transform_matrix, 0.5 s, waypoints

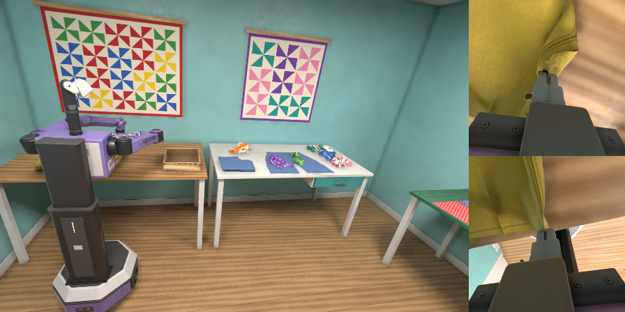R 288 -55 86, 0 7 -100, -5 -100 -7, 2. L 576 -61 115, -2 8 -100, 23 -97 -9, 4. Base. Camera -1315 -672 881, 90 -18 -39, -15 -98 9
right matrix: 0.999 -0.045 0.002 0.288 -0.045 -0.997 0.065 -0.055 -0.001 -0.065 -0.998 0.086; gripper: 0.002
left matrix: 0.974 0.228 -0.019 0.576 0.228 -0.970 0.084 -0.061 0.001 -0.086 -0.996 0.115; gripper: 0.004
base: 0.000 0.000 0.000

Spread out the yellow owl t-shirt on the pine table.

right matrix: 1.000 -0.026 -0.007 0.289 -0.027 -0.973 -0.228 -0.026 -0.001 0.228 -0.974 0.070; gripper: 0.000
left matrix: 0.957 0.285 0.048 0.575 0.289 -0.945 -0.154 -0.013 0.001 0.161 -0.987 0.102; gripper: 0.006
